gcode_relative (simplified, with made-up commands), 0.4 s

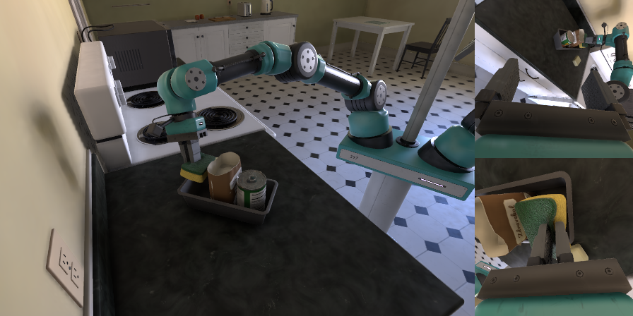R 796 -464 132, 22 34 -91, 32 -91 -26, 9. L 428 65 356, 79 -40 -46, -10 -83 55, 94. Camera 1156 -27 526, -64 -50 -59, -60 80 -3

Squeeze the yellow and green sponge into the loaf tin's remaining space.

T1 G91 G1 X10.4 Y8.1 Z-0.7 A1.2 B-0.3 C-2.0 S6.5
T2 G91 G1 X0.1 Y0.0 Z0.0
